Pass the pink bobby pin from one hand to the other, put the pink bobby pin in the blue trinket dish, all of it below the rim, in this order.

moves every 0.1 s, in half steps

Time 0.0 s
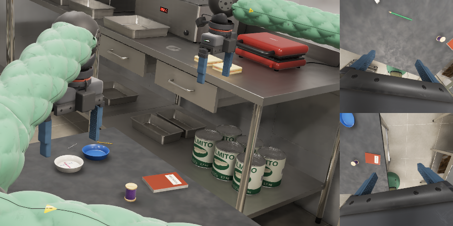C521 R543607605500600500565500576110e668570587 L463611483500600500565500576110e457574357

R501496497500500500460 L501498497
R490500494500500500460
R475504490500502500460
R449512482500502500460
R426518476500504500466
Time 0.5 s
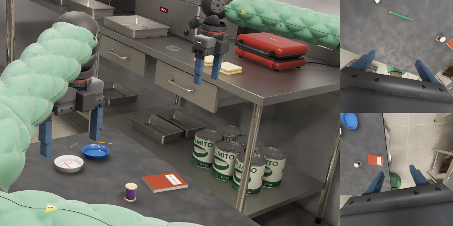C521 R536610603500600499566500576070e663570587 L463611483500600500565500576110e457574357

R410524470
R404528471502504499500
R404530471503504501500e392508483
R405530468501506502500e392508479
R405530468
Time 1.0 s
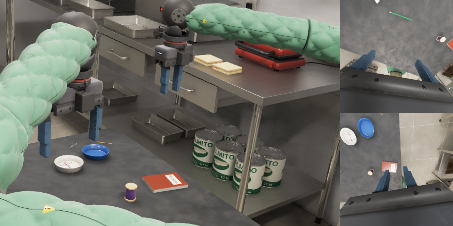C521 R510618595501600500569500572036e639571584 L463611483500600500565500576110e457574357

R406534470501504502500
R407536472501504502500
R407536472501506502500
R407538473
R407542472501504502500
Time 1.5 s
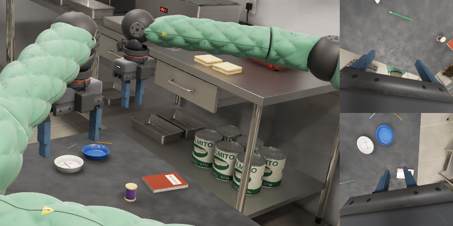C521 R485628588500600500572500570036e615576577 L463611483500600500565500576110e457574357

R409544473500504500500
R414548473500506500500
R417550475
R416558474503504501500
R423564477503504501500
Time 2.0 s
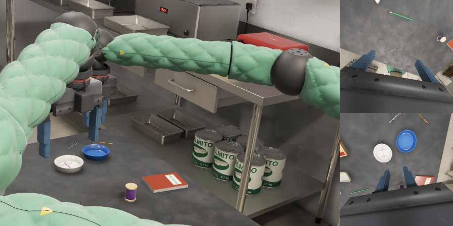C521 R461643582501600500574500567036e590583563 L463611482500600500565500576110e457574357

R431570480501504502500
R446572484501504502500
R463568487501504502500
R482554495
R495540498501502502500
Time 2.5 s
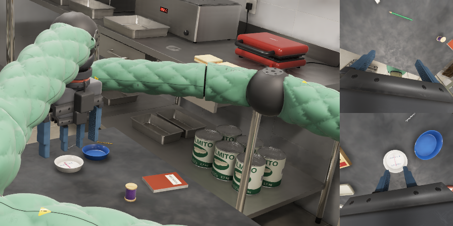C521 R450660578501600500576500564036e575594552 L463611483500600500565500576110e457574358

R502522499
L504496500
hold
hold
R502500499500500500472
R503512501
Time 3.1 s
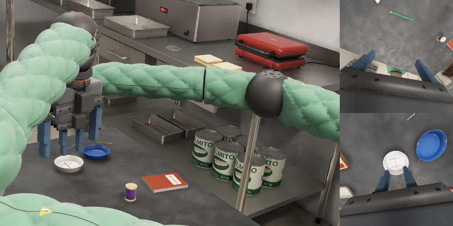C521 R449662578500600500577500564036e574596551 L463611482500600500565500576110e457574357

R503526501
R503540501
R502544499
R504536498
R506524499
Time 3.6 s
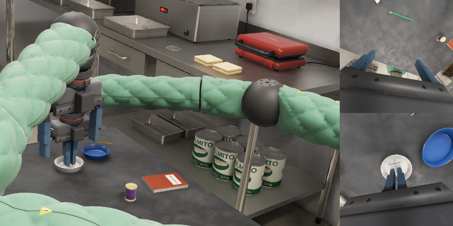C521 R449672579501600500577500564007e573601549 L463611483500600500565500576110e457574358

R506512499
R504504500
R504502500
hold
hold
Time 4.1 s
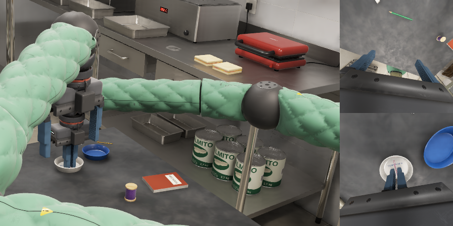C521 R449674579500600500577500564007e573602549 L463611482500600500565500576110e457574358

R504502500500500500503
R504502500500500500503
R504502500500500500503
R504502500500500500503
R504502498500500500496
hold
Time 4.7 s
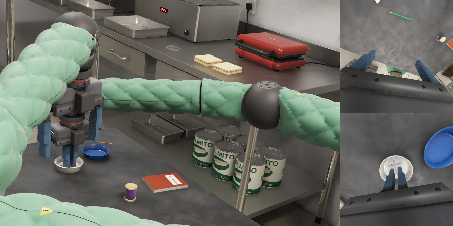C521 R449674579500600500577500564009e573602549 L463611483500600500565500576110e457574358

hold
hold
R504502500500500500495
hold
hold
hold
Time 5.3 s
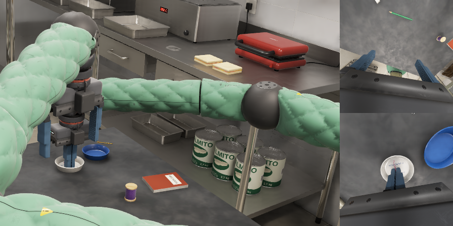C521 R449674579500600500577500564002e573602549 L463611482500600500565500576110e457574358

hold
hold
R506486499 L505498520508500494460
R508468498499500503500 L506500539518498487460
R507448497492500511500 L505502557524496482460
R510440493483500519500 L509502565530496479460
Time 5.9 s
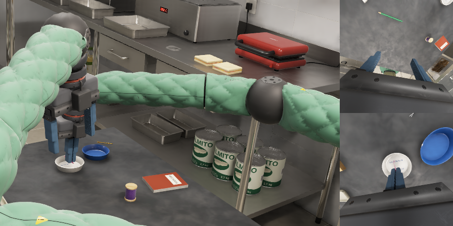C521 R450667578496600497576506564002e576599552 L463612491510599513563484576072e456578359

R513440489476500525500e534500530 L511502570532498478460
R514440489474500528500 L510502571533496477460
R515440486472498529500 L508502572533496477474e496550529
R518444487474498528500 L506502568531496476500e498546528
R522444485474500528500 L508500567531496476500
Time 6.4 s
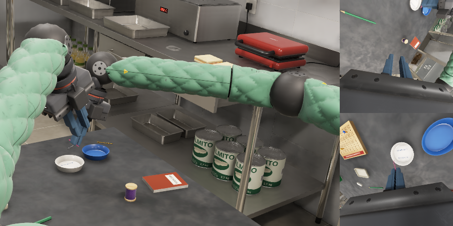C521 R453653575472593475571537560002e593598566 L465613510529587540553451569017e455588363

R524446486472500529500 L509500569532496478500
R526442485472498529500 L511498570533496477500
R528446484474498528500 L511498568533496477500
R532448483474498528500 L511498568533496477500
R532448484472498529500 L511496568532496478500
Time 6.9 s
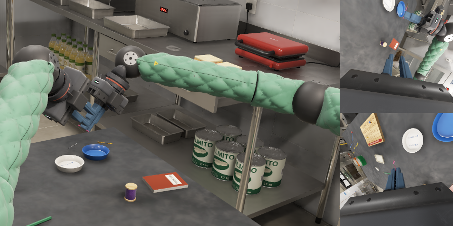C521 R460639571451575455557567548002e611606576 L467613528543565563538424552017e455602369

R535450485472500529500 L512496567531496476500e510570548
R535450485472500529500 L511496565531496476500e513570549
R537448484472498529500 L517494567533496477500e517580554
R539452484474498528500 L515494564533496477500e520582559
R539452484474498528500 L517494563533496477500e524584559
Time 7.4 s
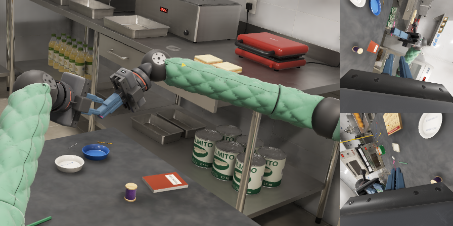C521 R469627568436548440537588530002e627618581 L470612545551535579519406529017e458619378

R541452483474498528500 L517494563533496475500
R541454483474498528500 L521490561531496476500
R541454485474500528500 L522492556530496479500
R542454486472500529500e525566488 L522490545527496483500
R541454485474498528500e522564485 L517492532520498486500
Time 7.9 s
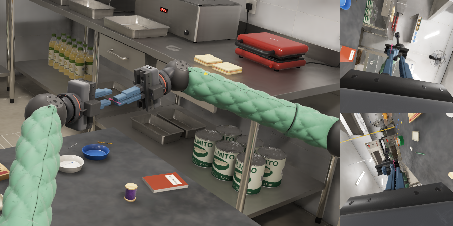C521 R479615564428515432513599508002e640633581 L474611560552505585501400505017e466640391

R535462485478498524500 L511492514
R527472487484498519500
R515482490490500511500 L500494496502500499500
hold
L501498497
